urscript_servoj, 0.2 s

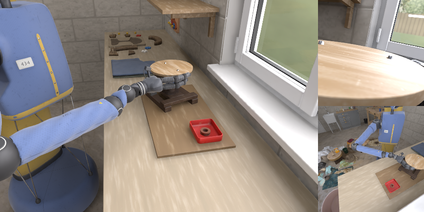R joints 76 24 -97 115 18 -22 151, 718 320 910, 41 91 7, 90 -42 15, 111, tips 0 -69 176, 15 76 177, -15 52 178. Torso joints 457. Base. Camera 1194 -609 1362, -45 73 -51, 85 52 -1
servoj([1.3345, 0.4266, -1.6994, 2.0086, 0.3199, -0.3902, 2.6367])
rq_move(70)
set_thumb([0.000, -0.069, 0.176])
set_index([0.015, 0.076, 0.177])
set_middle([-0.015, 0.052, 0.178])
set_torso([0.457])
set_base([0.000, 0.000, 0.0000])

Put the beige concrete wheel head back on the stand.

servoj([1.3282, 0.4259, -1.6992, 2.0060, 0.3184, -0.3896, 2.6480])
rq_move(95)
set_thumb([0.000, -0.061, 0.178])
set_index([0.015, 0.065, 0.179])
set_torso([0.459])
set_base([0.000, 0.000, 0.0004])
